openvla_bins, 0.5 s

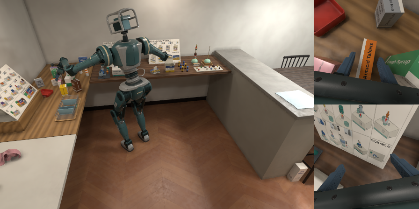R -265 -639 2253, -48 36 80, 68 -43 60, 110. L -1043 -272 1924, -52 81 29, -43 -53 73, 54. Base. Camera 1776, 1 -81 -58

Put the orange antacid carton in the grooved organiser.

128 128 128 128 128 128 255 127 128 129 128 128 128 31 128 128 128
